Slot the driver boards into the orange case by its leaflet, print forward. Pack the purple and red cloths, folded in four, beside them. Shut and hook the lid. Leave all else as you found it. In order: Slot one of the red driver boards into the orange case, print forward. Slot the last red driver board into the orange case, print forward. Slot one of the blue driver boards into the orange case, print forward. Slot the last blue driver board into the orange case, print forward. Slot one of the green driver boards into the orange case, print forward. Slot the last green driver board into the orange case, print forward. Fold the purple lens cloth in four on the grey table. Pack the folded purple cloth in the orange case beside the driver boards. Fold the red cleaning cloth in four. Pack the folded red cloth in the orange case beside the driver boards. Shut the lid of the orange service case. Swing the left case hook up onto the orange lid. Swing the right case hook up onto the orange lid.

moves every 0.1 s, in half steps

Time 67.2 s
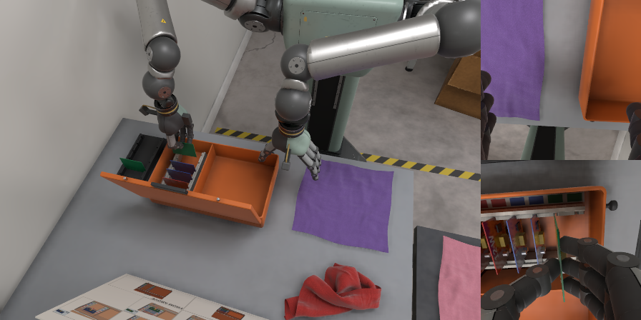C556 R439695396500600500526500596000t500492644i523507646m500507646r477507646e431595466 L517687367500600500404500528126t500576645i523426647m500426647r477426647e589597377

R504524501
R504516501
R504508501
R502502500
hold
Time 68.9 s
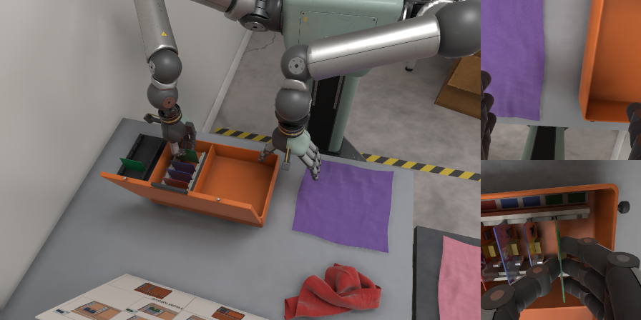C556 R439702396500600500527500596000t500492644i523507646m500507646r477507646e429598464 L517687367500600500404500528126t500576645i523426647m500426647r477426647e589597377

R502508500
R500508498
R501510496
R501512496
R501512496
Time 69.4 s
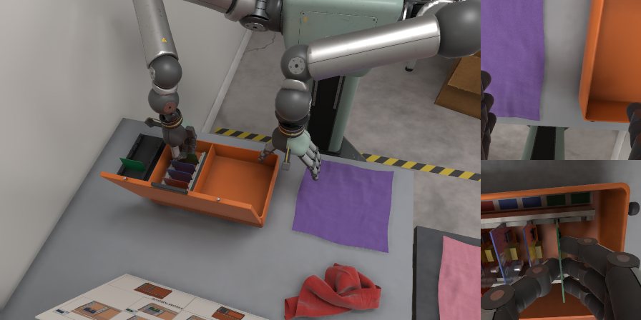C556 R439706395500600500527500596000t500492644i523507646m500507646r477507646e429599462 L517687367500600500404500528126t500576645i523426647m500426647r477426647e589597377

R502512499
R501510502
R501508502t500507497i500495498m500495498
R501506502
R502504500
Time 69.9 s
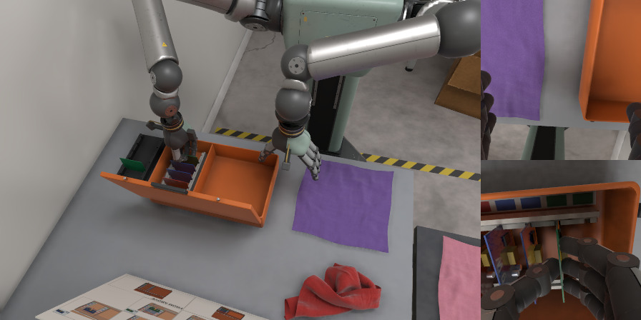C556 R439708395500600500527500596000t500492644i523507646m500507646r477507646e429601461 L517687367500600500404500528126t500576645i523426647m500426647r477426647e589597377

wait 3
R501500502t500504499i500498499m500498499r500498500
R501498502t500499500i500499500m500499500r500500501
Ri500501500m500501500r500501500
R501498502
Rt500499500i500502500m500502500r500501500
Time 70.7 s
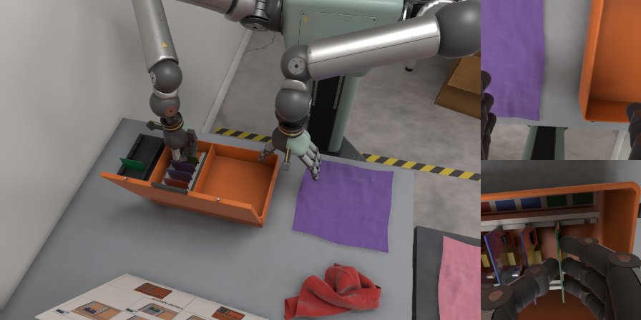C556 R439708395500600500527500596000t500490645i523508646m500508646r477508646e429601460 L517687367500600500404500528126t500576645i523426647m500426647r477426647e589597377

Rr500502500
Rt500497500i500503500m500503500r500503500
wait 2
Ri500502500
Rt500499500m500501500
R502492500r500501500
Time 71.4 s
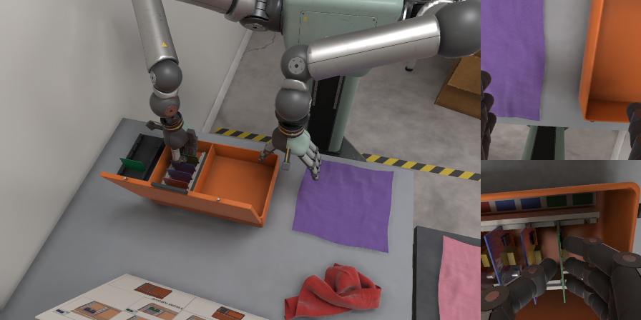C556 R439708395500600500527500596006t500487645i523512646m500511646r477511646e429601461 L517687367500600500404500528126t500576645i523426647m500426647r477426647e589597377

R502486500
R502478500
R501470502
R491462502
R480460499
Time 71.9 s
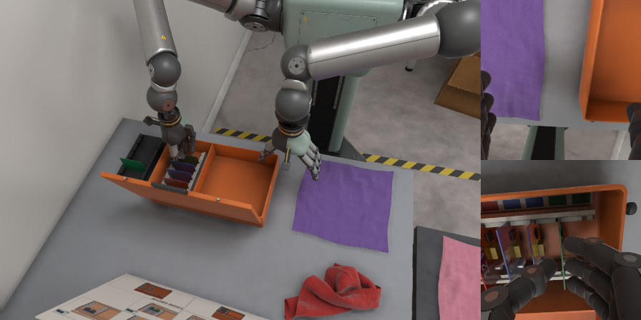C556 R438702395500600500527500596007t500487645i523512646m500512646r477512646e430598463 L517687367500600500404500528126t500576645i523426647m500426647r477426647e589597377

R469470499
R461484499
R457492500
R455496500
R453496499500500502500e496508493
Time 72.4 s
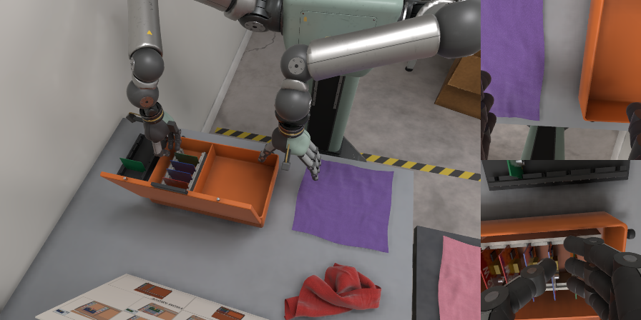C556 R427698394501600500527500596007t500487645i523512646m500512646r477512646e430597464 L517687367500600500404500528126t500576645i523426647m500426647r477426647e589597377

R451498501e494510490
R449498500e496508489
R447498498e499506485
R447496498e502506482
R449496498e502506482
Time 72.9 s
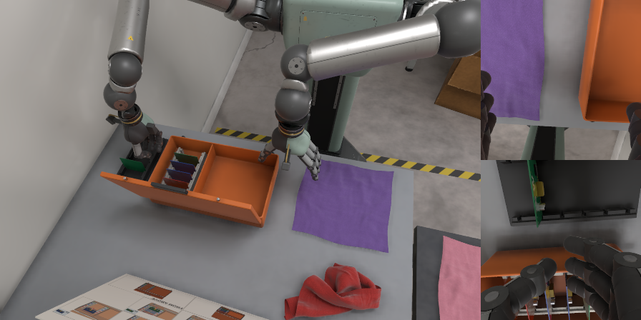C556 R412698393501600500527500596007t500487645i523512646m500512646r477512646e429599463 L517687367500600500404500528126t500576645i523426647m500426647r477426647e589597377

R452496501501500502500e501506480
R455498500
R457502500
R461506499
R467512501
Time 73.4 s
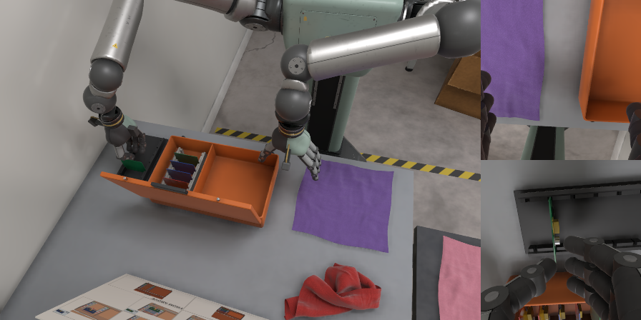C556 R400699393500600500528500596007t500487645i523512646m500512646r477512646e429601458 L517687367500600500404500528126t500576645i523426647m500426647r477426647e589597377

R477518501
R485514501
R492508500
hold
hold
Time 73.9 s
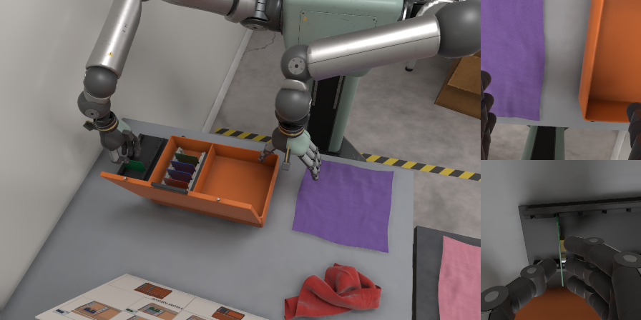C556 R395703392500600500528500596007t500487645i523512646m500512646r477512646e428603456 L517687367500600500404500528126t500576645i523426647m500426647r477426647e589597377

hold
R501500502
R501504502
R501510502
R504512501
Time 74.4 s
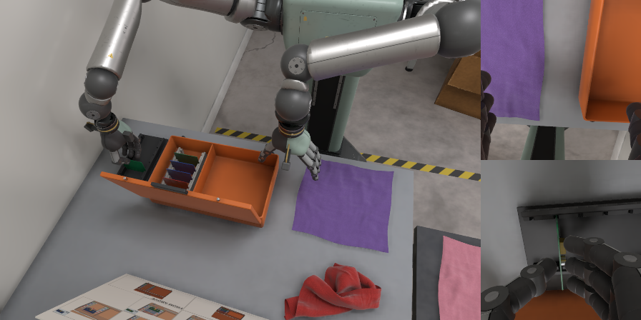C556 R395704392500600500528500596007t500487645i523512646m500512646r477512646e428604456 L517687367500600500404500528126t500576645i523426647m500426647r477426647e589597377

R504512501
R501512502
R501510502
R501506502
R504502501
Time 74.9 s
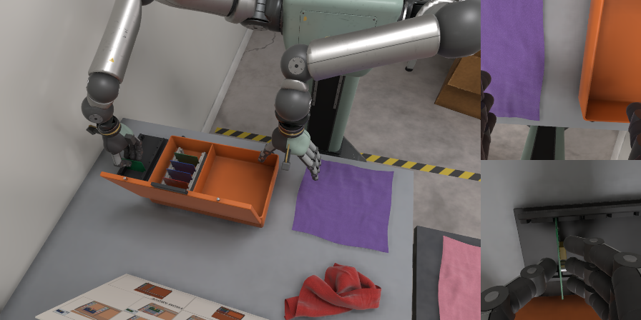C556 R395707392500600500528500596007t500487645i523512646m500512646r477512646e427605456 L517687367500600500404500528126t500576645i523426647m500426647r477426647e589597377

hold
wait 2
Rt500504500i500497500m500497500r500497500
Rt500505500i500496500m500496500r500496500
Rt500505500i500496500m500496500r500496500
Rt500505500i500495500m500495500r500496500
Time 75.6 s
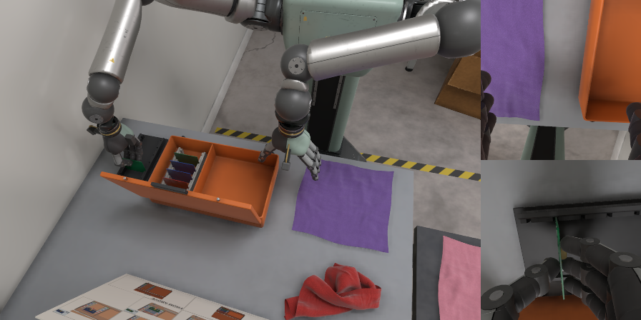C556 R396708392500600500528500596000t500491645i523509647m500508647r477509646e427605456 L517687367500600500404500528126t500576645i523426647m500426647r477426647e589597377

Rt500504500i500495500m500495500r500496500
Rt500502499i500500499m500499500r500500499
Rt500505497i500499499m500499499r500499499
Rt500509495i500498498m500498498r500498498
Ri500496499m500496498r500497499
Ri500495498m500495498r500496499
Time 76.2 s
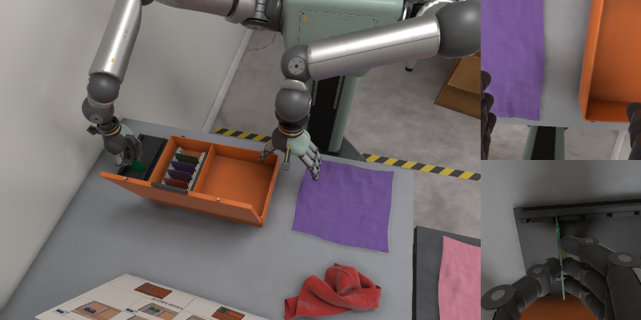C556 R395708392500600500528500596000t500492644i523508646m500508647r477508646e427605456 L517687367500600500404500528126t500576645i523426647m500426647r477426647e589597377

hold
R501496502
R501492502
R502486500
R502480500
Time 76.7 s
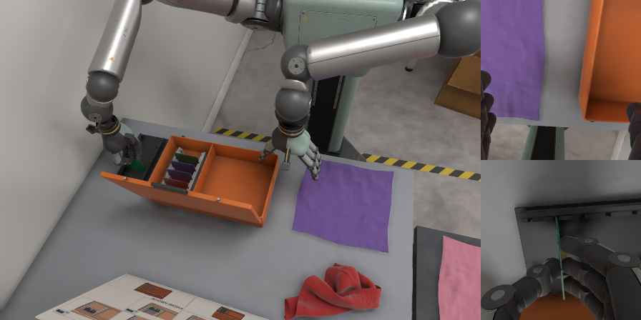C556 R395706392500600500528500596000t500492645i523507646m500507646r477507646e428605456 L517687367500600500404500528126t500576645i523426647m500426647r477426647e589597377

R503474503
R503466503
R504458501
R504450501
R506444501
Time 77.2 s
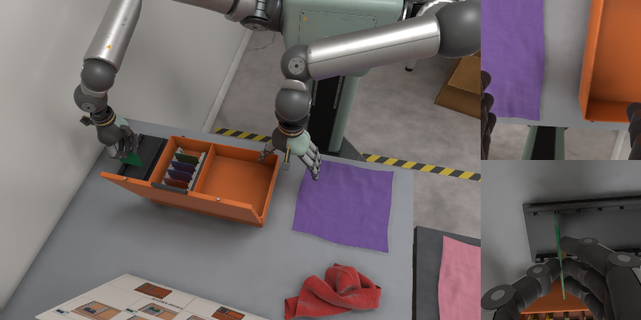C556 R396696392500600500527500596000t500492645i523507646m500507646r477508646e430600457 L517687367500600500404500528126t500576645i523426647m500426647r477426647e589597377

R509442504
R512452503
R518470504502500500500
R525484506504500499500
R537490507505500497500
